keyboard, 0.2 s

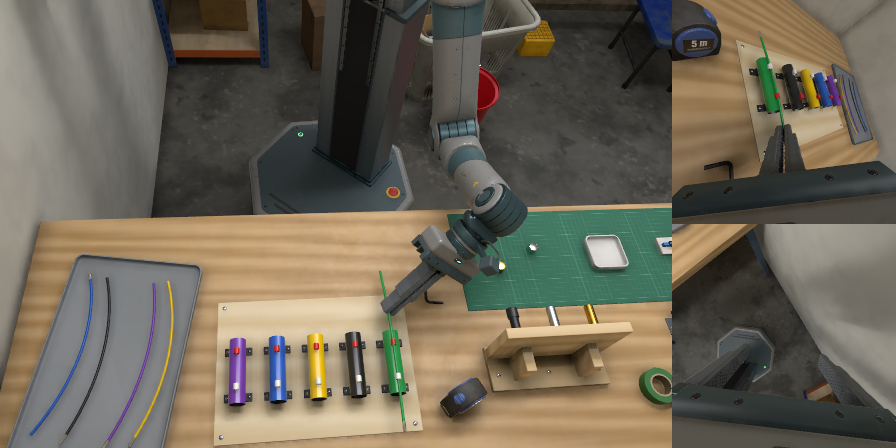R -395 652 957, 0 100 0, -81 0 59, 128. L 168 898 374, -62 67 -40, -75 -66 4, 4. Camera 942, 6 85 52, 100 -8 0

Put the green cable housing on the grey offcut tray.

L> a2 w30 x4
